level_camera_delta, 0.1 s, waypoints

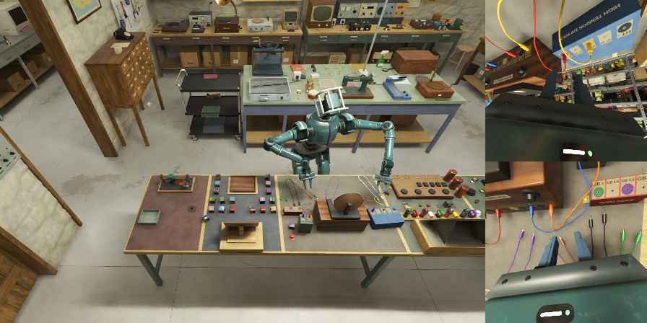R 481 1543 1257, 18 87 -45, -98 10 -18, 31. L 985 1508 1181, -27 73 -63, 77 -23 -59, 31. Base. Camera 2500, -1 71 71, 100 2 0

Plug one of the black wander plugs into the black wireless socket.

R410560500487517509500 L525455520511539454500 B500500500
